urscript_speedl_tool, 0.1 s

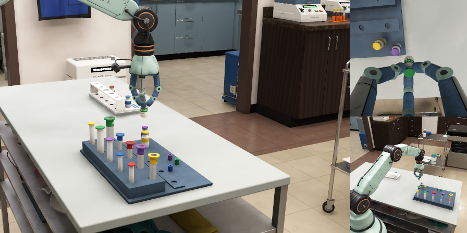R -86 416 1426, 0 100 -1, 10 1 100, 12, tips 0 -13 146, 13 8 146, -12 7 146. Base. Camera 540, 1 31 95, 100 -2 0

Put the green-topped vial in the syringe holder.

speedl(in_tool([0.084, 0.212, -0.004, -0.01, -0.04, -0.04]), a=5)
rq_move(254)
set_thumb([0.000, 0.000, 0.000])
set_index([0.000, 0.000, 0.000])
set_middle([0.000, 0.000, 0.000])
set_base([0.000, 0.000, 0.00])
